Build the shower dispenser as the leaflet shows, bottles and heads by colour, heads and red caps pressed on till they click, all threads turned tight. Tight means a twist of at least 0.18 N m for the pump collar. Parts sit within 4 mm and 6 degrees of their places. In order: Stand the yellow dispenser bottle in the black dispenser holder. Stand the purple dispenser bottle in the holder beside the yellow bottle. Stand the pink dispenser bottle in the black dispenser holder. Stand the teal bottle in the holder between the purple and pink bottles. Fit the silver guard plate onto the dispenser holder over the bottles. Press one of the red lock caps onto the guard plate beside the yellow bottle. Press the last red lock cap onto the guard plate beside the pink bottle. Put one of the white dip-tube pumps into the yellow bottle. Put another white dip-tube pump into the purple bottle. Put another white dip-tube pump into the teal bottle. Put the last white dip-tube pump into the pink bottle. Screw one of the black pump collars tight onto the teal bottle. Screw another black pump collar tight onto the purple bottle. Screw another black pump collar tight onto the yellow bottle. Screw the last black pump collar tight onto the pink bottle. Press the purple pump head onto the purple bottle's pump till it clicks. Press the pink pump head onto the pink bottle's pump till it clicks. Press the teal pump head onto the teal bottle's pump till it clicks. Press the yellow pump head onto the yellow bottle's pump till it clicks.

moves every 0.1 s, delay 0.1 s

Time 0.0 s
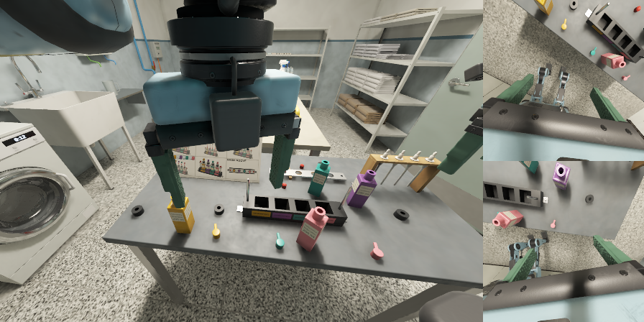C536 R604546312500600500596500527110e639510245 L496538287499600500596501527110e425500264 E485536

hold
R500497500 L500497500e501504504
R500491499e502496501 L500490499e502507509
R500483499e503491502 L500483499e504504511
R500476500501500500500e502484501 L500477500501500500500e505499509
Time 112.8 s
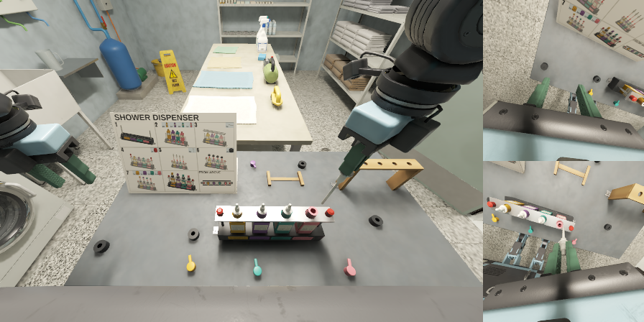C548 R547560298501600500586499551011e620510272 L410573299500600500599500516052e359537245 E500548

R498508499
hold
hold
hold
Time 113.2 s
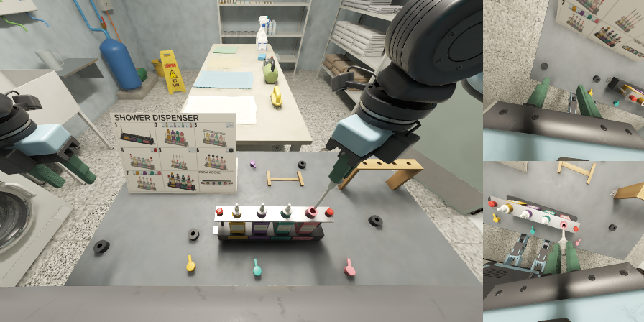C548 R545563297500600500586500551011e619511274 L410574299500600500599500516052e358537245 E500548

hold
R501508501
R501517502
R501525501
R501531500
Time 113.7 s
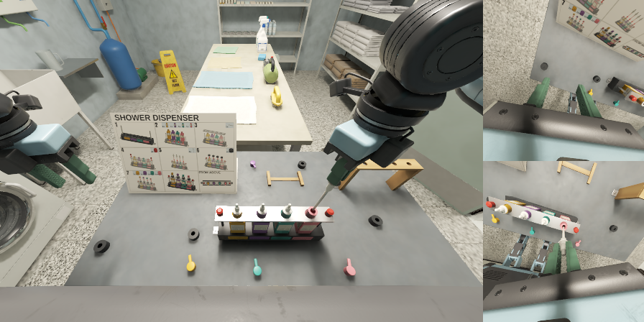C548 R545567297500600500586500551011e619513275 L410574299500600500599500516052e358537245 E500548

R500537500e501512505
R500541501
R500537501
R500532500
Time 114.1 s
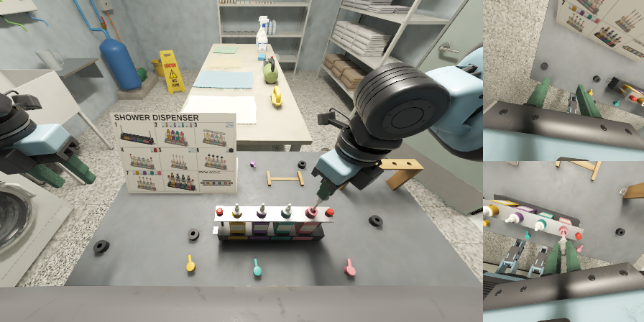C548 R545582297500600500586500551011e620519277 L410573299500600500599500516052e358537245 E500548

R500527500
R500524500
R500518500
R500512500
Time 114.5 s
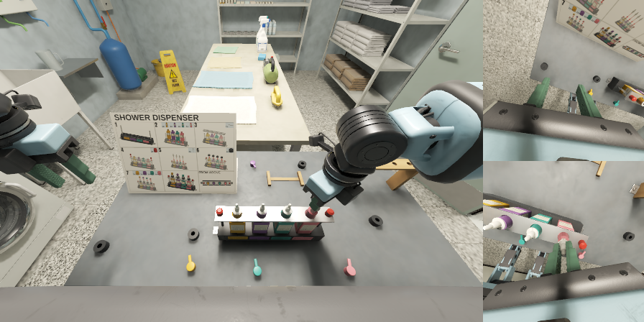C548 R545595297500600500586500551011e620525280 L410573299500600500599500516052e358537245 E500548

R500506500
R500502500
hold
hold
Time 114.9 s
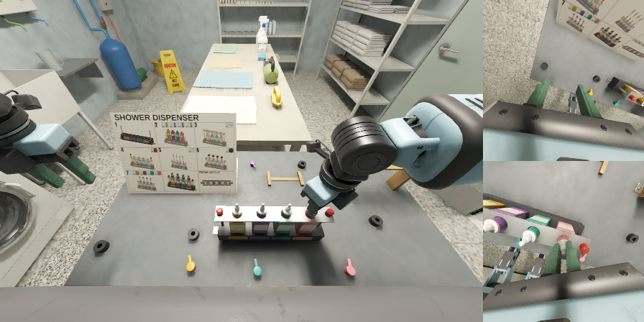C548 R545599297500600500586500551011e619527280 L410573299500600500599500516052e358537245 E500548

R500500500501500500513
hold
hold
hold
R500494500
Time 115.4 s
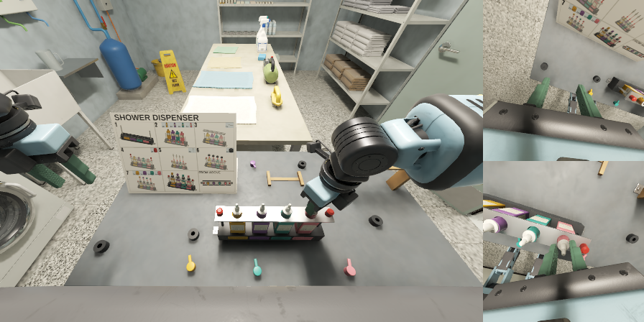C548 R545599297500600501586500551024e620527280 L410573299500600500599500516052e358537245 E500548

R500483500e499489497 Le499500500
R502474506500500500505e499485495
R505469517
R509481531499500500506
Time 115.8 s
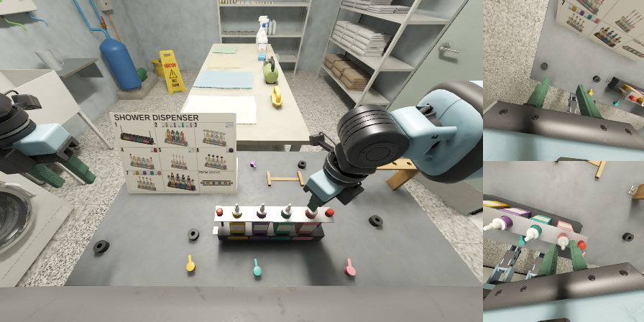C548 R546592298500600501586500551029e620523279 L410573299500600500599500516052e358537245 E500548

R513505545
R515525552500499500506e493513511
R516533553
R515535552500500500505
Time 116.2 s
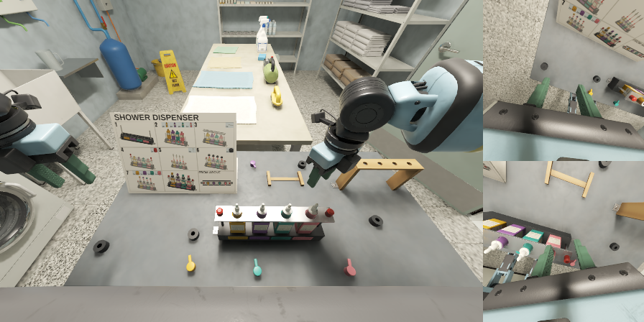C548 R550592316500600500586501551041e619525280 L410573299500600500599500516052e358537245 E500548

R515536551500500499500
R515535552501499499505
R515535551e479520518
R514535550501500500505e475519518
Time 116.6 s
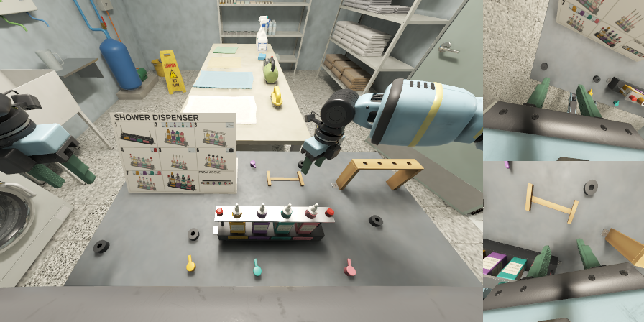C548 R557607339500600499585500552051e612534288 L410573299500600500599500516052e358537245 E500548

R514533548501500500500
R512529543501499500503
R509525535
R506518525
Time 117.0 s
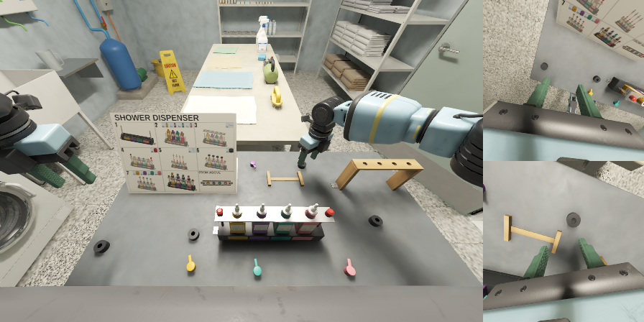C548 R563621360500600499585501552059e600544296 L410574299500600500599500516052e358537245 E500548

R504512517
R502507510
hold
hold
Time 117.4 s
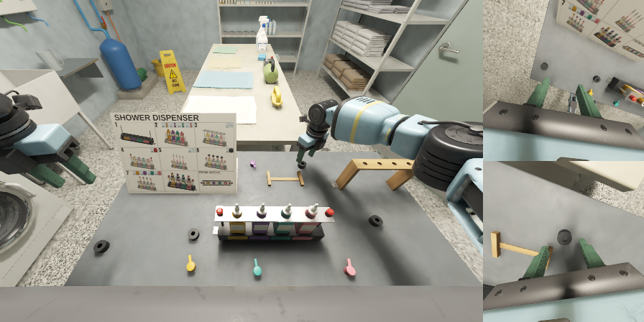C548 R565627368500600499585500553059e592550299 L410574299500600500599500516052e358537245 E500548

hold
hold
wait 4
R501508500500500500497
R501517500500500500491
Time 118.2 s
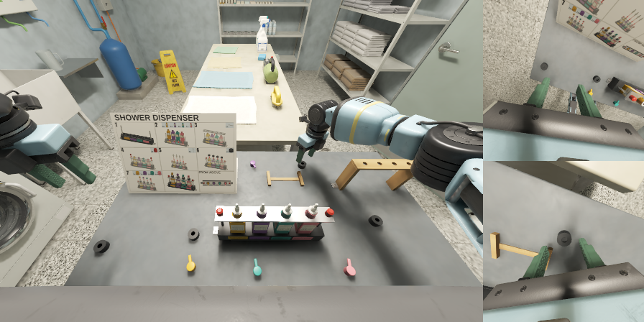C548 R565627368500600500585500553059e592550299 L410574299500600500599500516052e358537245 E500548

R501522500
R501522500
R501517500
R500511500
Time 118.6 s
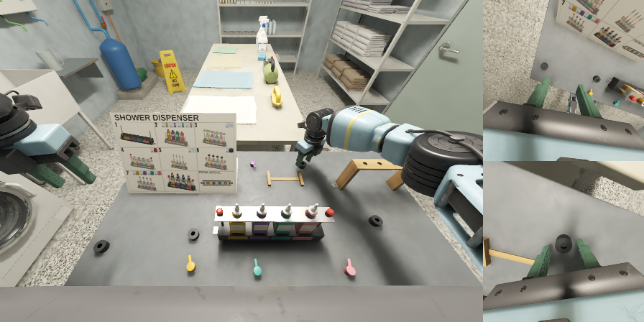C548 R565636368500600500585500553050e590555299 L410574299500600500599500516052e358537245 E500548

R500505501
R500502500500500500497
hold
R500500500500500500460
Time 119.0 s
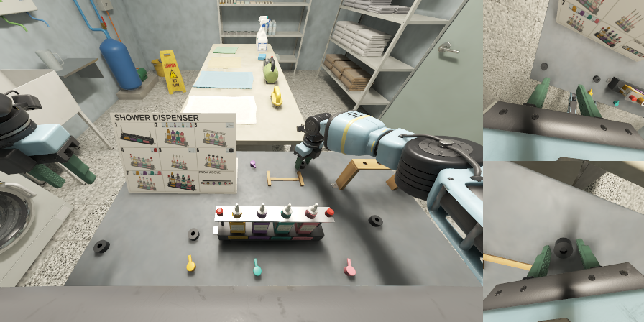C548 R565639368500600500585500553048e589557299 L410574299500600500599500516052e358537245 E500548

R500500500500500500460
R500500500500500500467
hold
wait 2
R500490499500498500500e505490500
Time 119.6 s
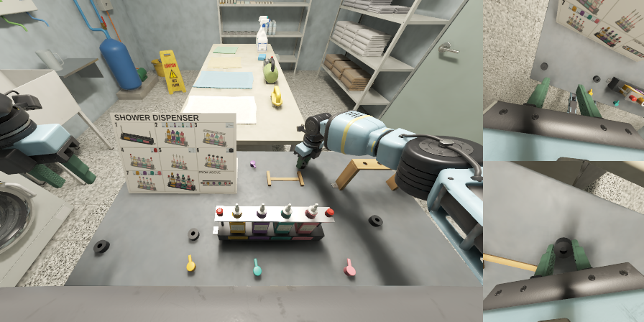C548 R565639368500600500585500553033e589557299 L410574299500600500599500516052e358537245 E500548

R498480496500495500500e511482499
R494473488500483500500
R490472480500470500500
R487474475499462500500
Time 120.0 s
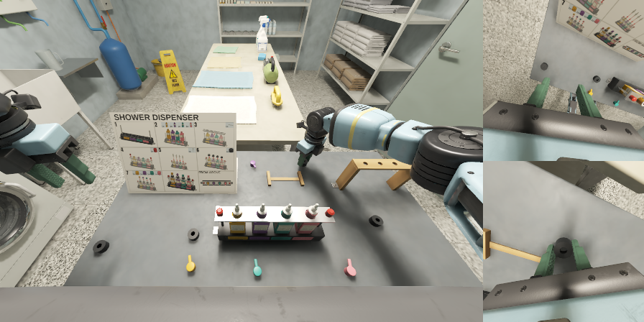C548 R564631365500600500578500563033e594551298 L410573299500600500599500516052e358537245 E500548

R486477473499458500500e519481491
R485479472499456500500e516482492
R485479472499456500500e514484492
R485480471499456500500
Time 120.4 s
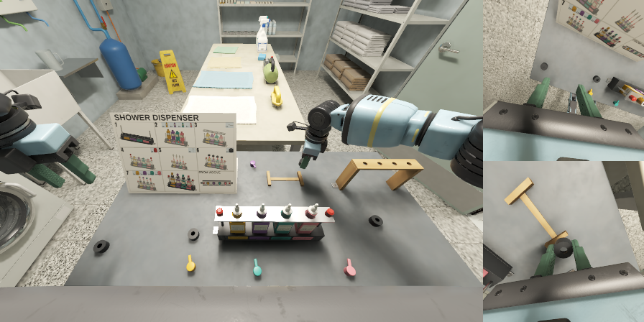C548 R558620354500600501526499597033e603542294 L410573299500600500599500516052e358537245 E500548

R485478472500456500500
R485479472499456500500
R485478472499457500500e506487495
R484479472499457500500e505485495
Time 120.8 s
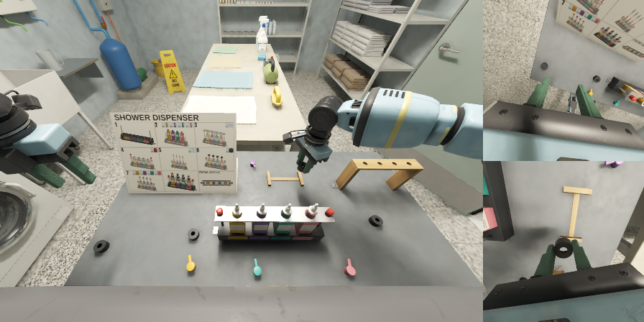C548 R552611341500600500460500592033e608538291 L410573299500600500599500516052e358537245 E500548

R485479472500456500500
R485479472500456500500
R485478472499456500500
R485478472499456500500e500490498
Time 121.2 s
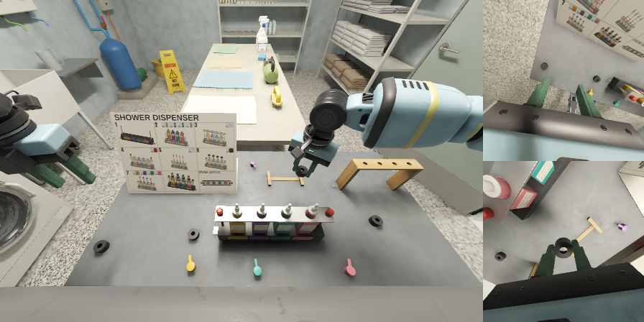C548 R545601329500600501412499547033e611533289 L410574299500600500599500516052e358537245 E500548

R485479472499456499500e498487499
R485479472500456500500e498490499
R485479472499457500500e499490499
R485480472499457500500e495491501
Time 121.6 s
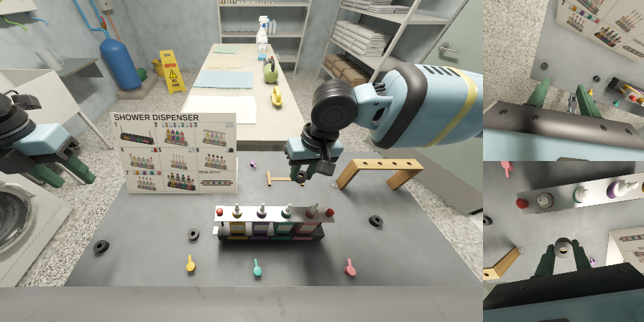C548 R539591316500600500402500481033e611528288 L410573299500600500599500516052e359537245 E500548

R485483472499457500500e494492502
R485488474500458500500e494495503
R487494476500462500500e493498504
R490502480499469500500e493502505
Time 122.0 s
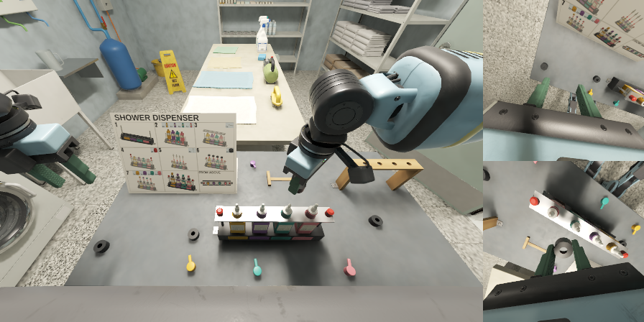C548 R532584304500600500434500425033e608524288 L410573299500600500599500516052e358537245 E500548

R492507485499476500500
R495511491500486500500
R498510497500495500500
R500507499
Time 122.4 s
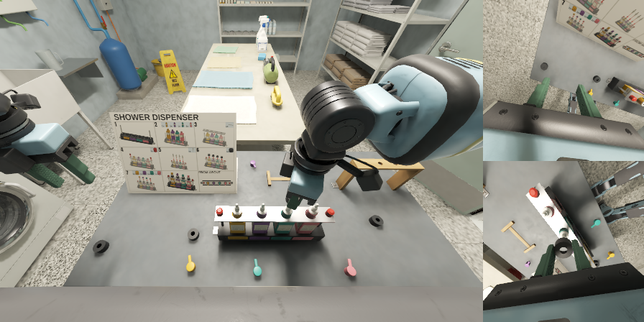C548 R529586297500600500465500406033e606526290 L410573299500600500599500516052e358537245 E500548

R500502500500500500500
hold
hold
hold
R500510501
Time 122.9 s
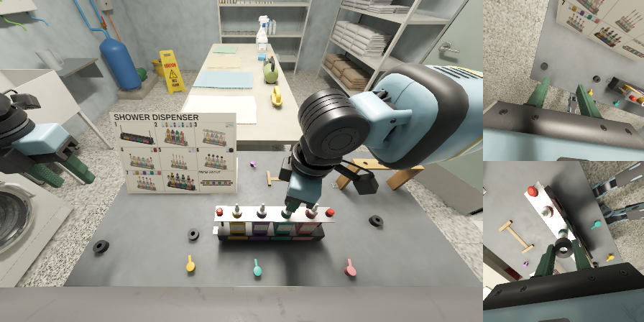C548 R529588296500600500466500406033e606527290 L410573299500600500599500516052e358537245 E500548

R500521501
R500526500
R500524500e500510502
R500519500
